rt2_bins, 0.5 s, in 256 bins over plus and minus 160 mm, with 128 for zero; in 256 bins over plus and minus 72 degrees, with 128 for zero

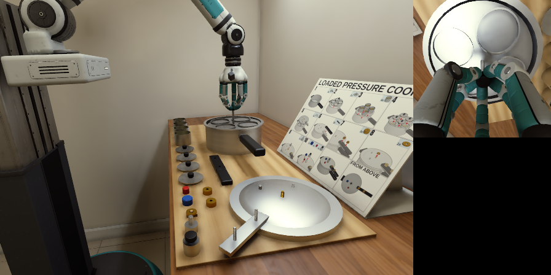R 631 47 171, 0 0 -100, -28 96 0, 15, tips 0 -15 145, 16 -5 147, 10 14 146, -9 12 146, -13 -4 146. Base. Camera 375 -828 328, 16 94 -30, 98 -18 -4

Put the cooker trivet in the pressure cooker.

0 128 128 87 128 128 128 254 128 128 128 128 128 128 128 128 128 128 128 128 128 127 129 128 128 128
